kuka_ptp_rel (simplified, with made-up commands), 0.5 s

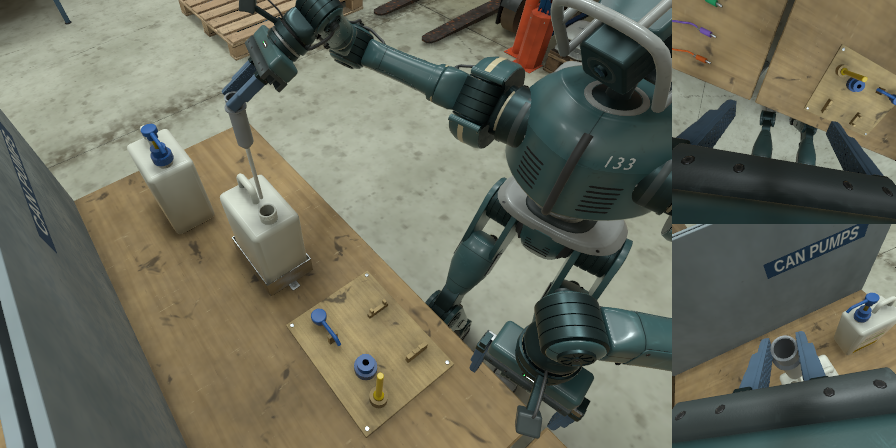R joints 126 81 -82 106 -115 93 -138, 457 -502 1272, 72 -39 -57, -46 -89 1, 29. L joints 107 26 -91 81 -76 98 -124, 506 115 1080, 0 0 -100, 0 -100 0, 110. Torso joints 380. Base. Camera 798 79 1718, -43 -44 -78, -67 74 -5

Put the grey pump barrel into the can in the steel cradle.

R: PTP_REL {A1 -6.27, A2 5.40, A3 -2.62, A4 6.16, A5 -2.35, A6 -7.41, A7 4.47}
R: GRIP(0.2)
L: PTP_REL {A1 -0.14, A2 -0.88, A3 -0.15, A4 -1.14, A5 -0.08, A6 0.12, A7 -0.31}
